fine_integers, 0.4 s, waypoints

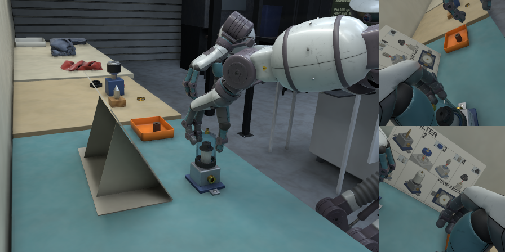R 734 -78 995, 1 0 -100, 99 17 1, 47, tips 22 25 153, 34 92 155, 9 91 155. L 772 185 932, -1 0 -100, -64 77 1, 60, tips 21 -18 153, 34 -98 155, 9 -98 154. Camera 966 1044 1293, -15 -93 -34, -99 15 4
73369,-7782,99484,20194,23984,42,4663,2153,2453,15344,3372,9173,15465,869,9139,15465,77209,18532,93150,10629,-29451,-60,5962,2128,-1767,15330,3386,-9759,15455,925,-9780,15425

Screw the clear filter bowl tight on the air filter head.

73272,-7756,99491,20328,23899,76,4734,2165,2436,15346,3371,9168,15468,961,9056,15407,77213,18476,93168,17000,-26431,54,6014,2091,-1714,15332,3385,-9746,15456,924,-9761,15421
